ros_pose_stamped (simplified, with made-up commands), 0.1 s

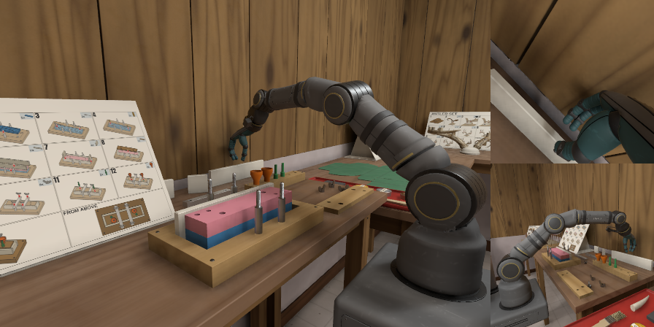R 667 -104 80, 0 0 -100, 100 0 0, 24, tips 13 21 104, 20 57 105, 6 58 105. Base. Camera -6 598 238, 66 -73 -18, -74 -67 -1
pose: {position: {x: 0.6670, y: -0.1037, z: 0.0797}, orientation: {x: -0.706, y: -0.708, z: -0.002, w: 0.001}}
gripper: {position: 0.0238}
thumb: {thumb_x: 0.0125, thumb_y: 0.0211, thumb_z: 0.1041}
index: {index_x: 0.0205, index_y: 0.0574, index_z: 0.1051}
middle: {middle_x: 0.0057, middle_y: 0.0575, middle_z: 0.1048}
base: {forward: 0.0000, left: 0.0000, turn_left: 0.000}

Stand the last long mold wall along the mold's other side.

pose: {position: {x: 0.6671, y: -0.1034, z: 0.0623}, orientation: {x: -0.706, y: -0.708, z: -0.002, w: 0.000}}
gripper: {position: 0.0240}
thumb: {thumb_x: 0.0127, thumb_y: 0.0209, thumb_z: 0.1042}
index: {index_x: 0.0205, index_y: 0.0575, index_z: 0.1051}
middle: {middle_x: 0.0057, middle_y: 0.0576, middle_z: 0.1047}
base: {forward: 0.0000, left: -0.0001, turn_left: 0.000}
